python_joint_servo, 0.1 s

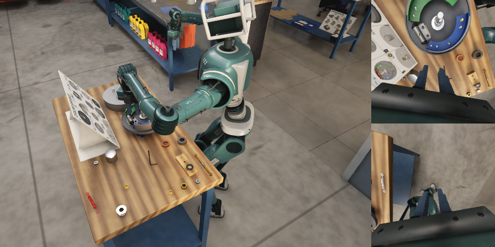R joints 97 75 -79 112 -80 106 -122, 385 -359 204, -1 1 -100, -33 -95 -1, 22. L joints 109 68 -95 113 101 -98 -44, 400 311 191, 0 0 -100, -100 -1 0, 26. Torso joints 384. Base. Camera -56 1154 947, 18 -72 -67, -97 -24 1
right.servo_j([1.702, 1.307, -1.381, 1.949, -1.403, 1.851, -2.137])
right.gripper.move(0.022)
left.servo_j([1.901, 1.185, -1.666, 1.970, 1.769, -1.717, -0.771])
left.gripper.move(0.026)
torso.move(0.384)
base.move(0.000, 0.000, 0.000)

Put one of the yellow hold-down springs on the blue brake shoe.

right.servo_j([1.701, 1.306, -1.381, 1.949, -1.404, 1.851, -2.138])
left.servo_j([1.917, 1.336, -1.649, 1.997, 1.755, -1.774, -0.687])
left.gripper.move(0.030)
